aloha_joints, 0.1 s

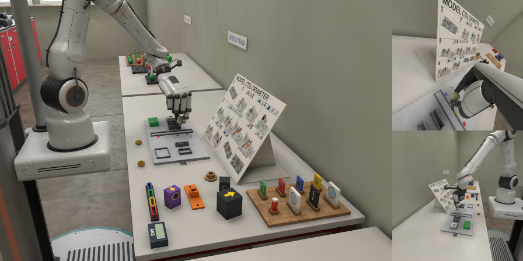R joints -40 15 121 -63 73 110, 477 171 86, 0 -1 -100, 44 -90 2, 10, tips 22 45 176, 22 88 178, 9 63 90, -14 60 79, -31 59 72. Torso joints 471. Base. Camera 248 -1117 592, 21 89 -40, 97 -23 -1
[-0.700, 0.257, 2.115, -1.094, 1.281, 1.915, 0.07, 0.022, 0.045, 0.176, 0.022, 0.088, 0.178, 0.009, 0.063, 0.090, -0.014, 0.060, 0.079, -0.031, 0.059, 0.072, 0.471, 0.000, 0.000, 0.000]

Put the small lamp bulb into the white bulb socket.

[-0.789, 0.292, 2.060, -1.082, 1.279, 1.887, 0.00, 0.022, 0.052, 0.174, 0.023, 0.081, 0.176, 0.009, 0.064, 0.089, -0.015, 0.060, 0.079, -0.030, 0.059, 0.072, 0.471, 0.000, 0.000, 0.000]
